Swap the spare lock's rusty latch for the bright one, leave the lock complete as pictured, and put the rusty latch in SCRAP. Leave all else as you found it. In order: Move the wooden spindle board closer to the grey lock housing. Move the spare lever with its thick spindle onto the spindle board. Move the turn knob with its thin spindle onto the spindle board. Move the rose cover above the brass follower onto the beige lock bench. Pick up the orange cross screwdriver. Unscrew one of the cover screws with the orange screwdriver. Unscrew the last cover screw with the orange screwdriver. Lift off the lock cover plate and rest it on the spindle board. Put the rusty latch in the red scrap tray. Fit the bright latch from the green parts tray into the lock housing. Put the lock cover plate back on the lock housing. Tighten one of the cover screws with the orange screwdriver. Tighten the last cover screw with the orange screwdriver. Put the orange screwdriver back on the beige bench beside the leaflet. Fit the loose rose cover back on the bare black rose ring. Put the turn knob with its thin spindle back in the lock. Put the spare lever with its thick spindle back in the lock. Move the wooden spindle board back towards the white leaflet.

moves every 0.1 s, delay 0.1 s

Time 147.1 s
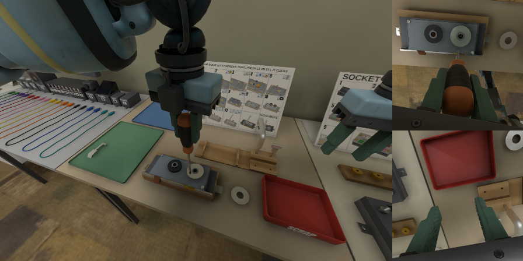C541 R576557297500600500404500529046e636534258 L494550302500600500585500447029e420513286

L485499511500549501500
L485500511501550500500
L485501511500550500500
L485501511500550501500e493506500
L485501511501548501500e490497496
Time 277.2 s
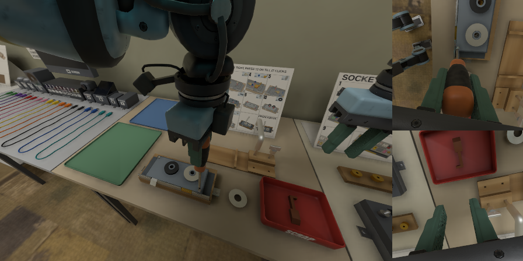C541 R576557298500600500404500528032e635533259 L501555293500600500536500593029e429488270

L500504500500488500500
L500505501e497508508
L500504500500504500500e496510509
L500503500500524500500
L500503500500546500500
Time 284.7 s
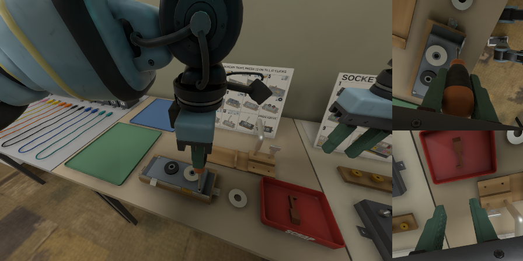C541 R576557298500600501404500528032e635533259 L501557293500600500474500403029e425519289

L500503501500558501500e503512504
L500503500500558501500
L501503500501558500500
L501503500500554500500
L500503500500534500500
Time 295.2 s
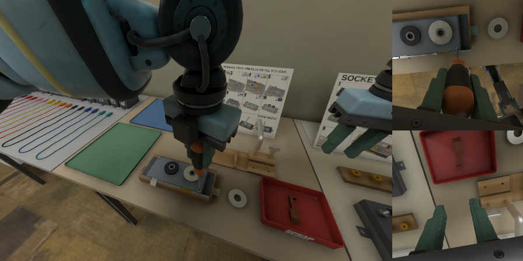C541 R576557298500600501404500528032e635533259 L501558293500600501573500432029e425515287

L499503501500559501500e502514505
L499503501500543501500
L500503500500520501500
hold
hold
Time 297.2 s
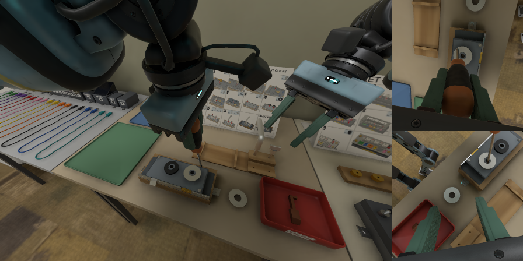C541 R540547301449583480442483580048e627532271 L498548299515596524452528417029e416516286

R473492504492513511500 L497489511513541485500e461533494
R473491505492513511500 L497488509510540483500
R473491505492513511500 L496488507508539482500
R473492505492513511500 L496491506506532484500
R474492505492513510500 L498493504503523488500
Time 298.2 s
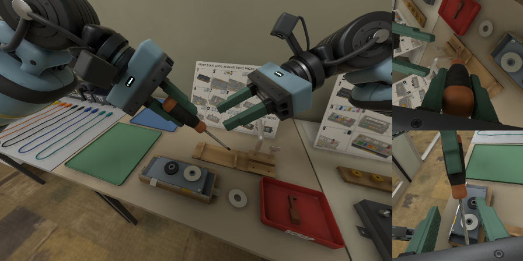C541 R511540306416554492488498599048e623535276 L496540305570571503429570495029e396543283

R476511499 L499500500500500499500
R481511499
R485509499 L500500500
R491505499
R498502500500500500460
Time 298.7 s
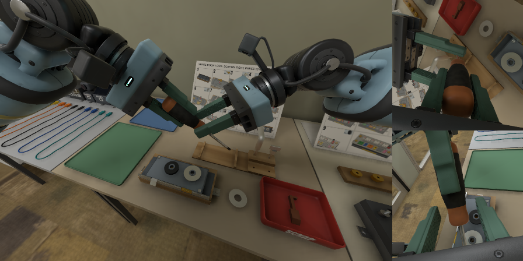C541 R498545306414550494493500600048e616534282 L496540305570571503429571495029e396543283

R501500500500500500460
R501500500500500500460
R500500500500500500467
hold
hold
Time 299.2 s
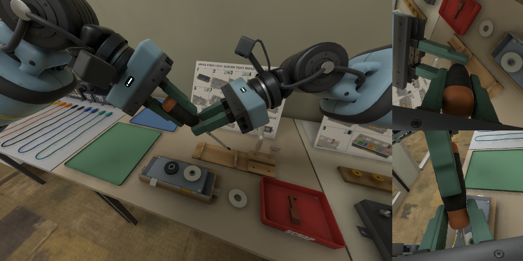C541 R497546306414550494493500600026e616534282 L496540305570571503429570495029e396543283

hold
hold
L500500500500500500525
hold
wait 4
L494494499
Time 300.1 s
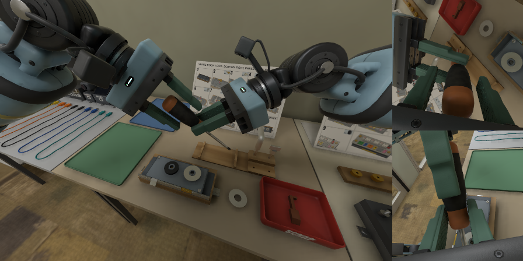C541 R497546306414550494494500600026e616534282 L496540305570571503429570495054e396543283

L487486499
L478477499
L471472498500500501500
L465472497501501503500
R501500500 L461479495501503506500
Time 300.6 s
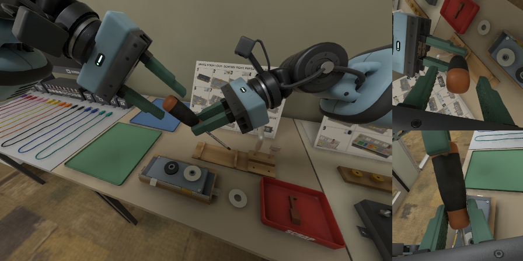C541 R497546306414550494494500600026e616534282 L487531304570571503429570495054e392539280

R507503504499504499500 L457491492501505511500
R515506508497508498500 L455501490502506515500e485487486
R525508511495512497500 L453506490502507518500
R531510514494516495500 L453508489502508519500e485486484
R534511516494517495500 L454508489502508519500e481479477
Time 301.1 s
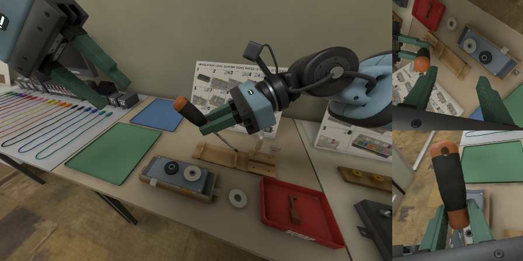C541 R503548309415552502505504600026e621534278 L464527300554584500416553504054e384533273

R534512516494517495500 L453508489502507518500e479477472
R534512515494517495500 L452507490502507518500e481478471
R533512515494517494500 L452507490502508519500e484478471
R534512516493518494500 L452506490502508519500e485483472
R535512516493518495500 L454506490502507517500e486483470
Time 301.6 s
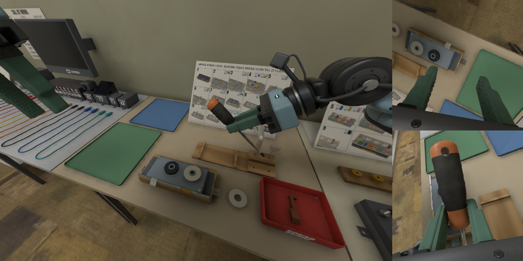C541 R521554317424561521537513592026e630532267 L438531294522598498404522519054e374521259

R535512515494517495500 L463505492502505514500e489484472
R535512514494517495500 L475502495502504510500e494486479
R535512515494517495500 L487501498e498492489
R535512515494517495500 L496500500500500502500
R535512514493517495500
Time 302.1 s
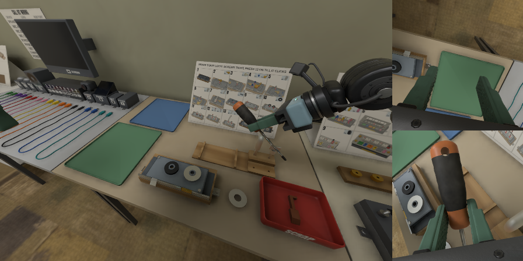C541 R539561325438570535563518575026e635533259 L421533291501600500404501528054e369515246

R535512514493517495500
R535512514494517494500e503497494
R536512514494518494500
R536511513493518495500
R535512513493517495500
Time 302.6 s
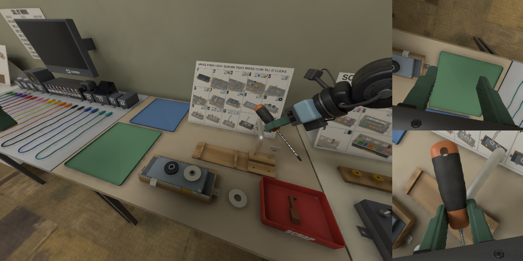C541 R560567334461581543587518545026e637533256 L421533291500600500404500528054e369514246

R536512513494517495500
R535512513494517495500
R535511512494517495500
R535511512494517494500e496496506
R535512512493517494500e496495506
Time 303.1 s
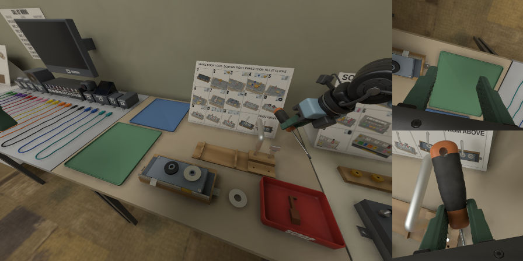C541 R579574341482589542598513513026e637533257 L421533291500600500404500527054e369514247

R535512513494517495500e495496508
R536514517494517495500
R536517521494516495500
R532520528495513496500 L500501500
R526521533497509497500
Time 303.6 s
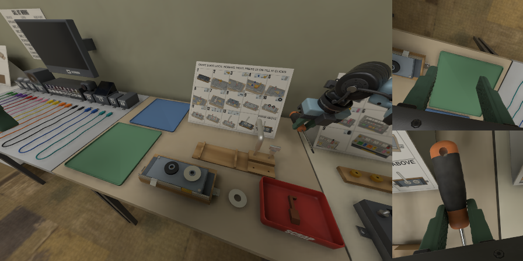C541 R597581349502594535598505483026e633532263 L421533291500600500404500527054e369514247

R518522537499505498500
R513522537
R509522535
R505522531
R502521525
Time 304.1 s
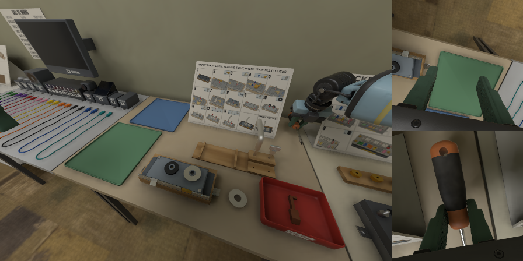C541 R609594369509595530596500471026e622536277 L421533291500600500404500527054e369514246

R501520519
R500516511
R499513505
R500509502500500500500
R500507500
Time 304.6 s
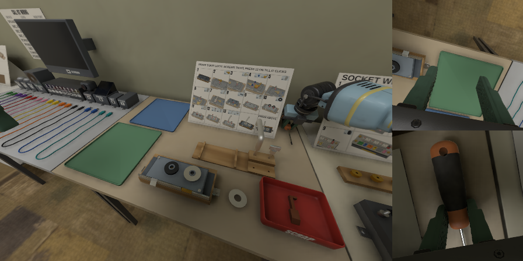C541 R609604377509595530596500472026e615542284 L421533291500600500404500527054e369514246

hold
hold
R500501500500500500520
hold
hold
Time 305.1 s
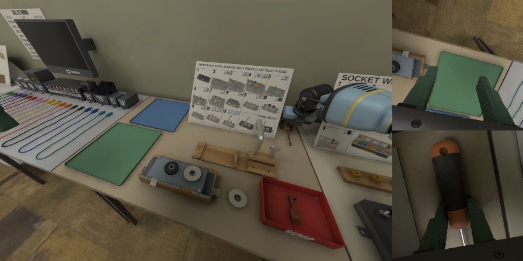C541 R609605378509595530596500472034e614543284 L421533291500600500404500527054e369514247

hold
hold
hold
R500494498
R499486495e505490496
R497479492e508484492
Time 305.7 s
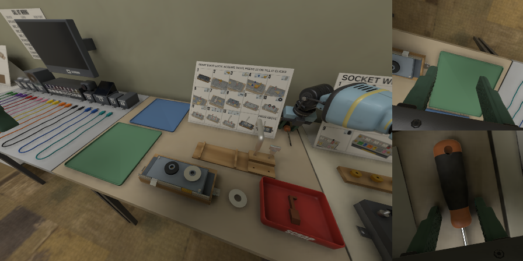C541 R609604377509595530596500472046e615542284 L421533291500600500404500527054e369514246

R497476488e511486489
R497474480e517488483
R496474473e521487478
R494476466e523488474
R491477462e523490471
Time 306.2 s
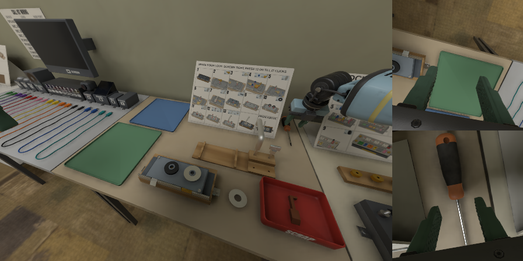C541 R608591368509595531596500471046e623534276 L421533291500600500404500527054e369514246

R488479459499499500500
R484481457499497500523
R477484458498492500500
R471488462496487499500
R469492469496484498500
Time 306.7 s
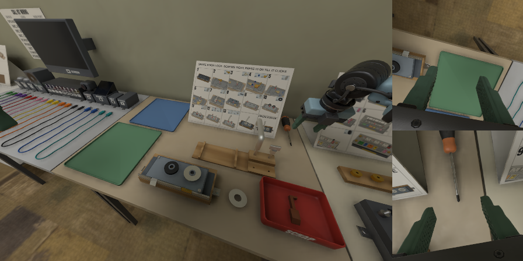C541 R600580346508595531597499477068e634531261 L421533291500600500404500527054e369514247

R469496475496482498500
R470497479496481499500e498494501
R470498480495482499500
R470498480496482498500
R470499480496482498500
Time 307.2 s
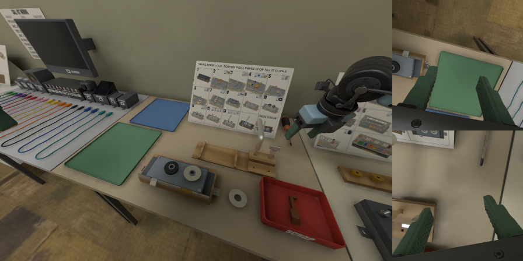C541 R584578332502597525599495509069e634529260 L421533291500600500404500527054e369514247

R470499479496482498500
R471499479496482498500
R471499480496482499500
R471500480496482499500e491492510
R471503480496482498500e490491511
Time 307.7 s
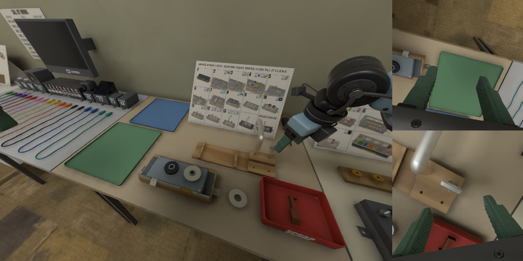C541 R568577321499598519590493542069e631527264 L421533291500600500404500527054e369514247

R471506480496482498500
R472509480496483498500
R472511480496483499500
R471514479496482499500
R471516479497482498500
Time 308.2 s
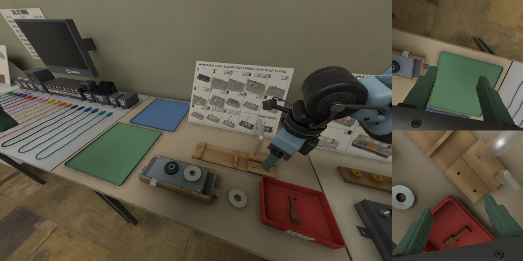C541 R554580311498599512573494568069e625525271 L421533291500600500404500527054e369514246

R471517480497482498500e481498519
R472519480496482499500
R472520480496482499500
R473520481497483498500
R478516485497487499500
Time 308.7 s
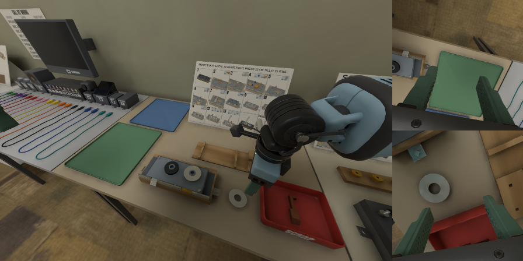C541 R539590299498600504546497589069e614526282 L421533291500600500404500527054e369514247

R485512489498491499500
R493506494499495500500
hold
hold
hold
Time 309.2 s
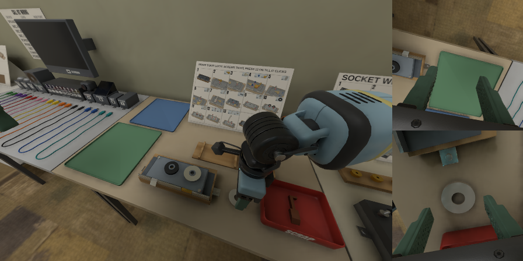C541 R530596293500600500529500596069e607527287 L421533291500600500404500527054e369514247

R500505500
R500511500
R501517500e499505502
R501519501
R500516500
